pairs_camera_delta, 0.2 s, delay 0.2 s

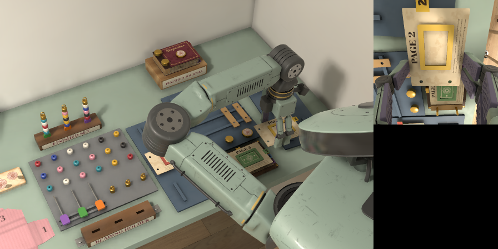R 235 14 1689, -2 67 74, 42 68 -60, 80. Base. Camera 1328, 2 -67 -74

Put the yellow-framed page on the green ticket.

position x=-69 y=+43 z=-36 rotation rx=-0.4 ry=-1.6 rz=-1.6 grip=-4 | base forward=+0 left=+0 turn_left=+0.0
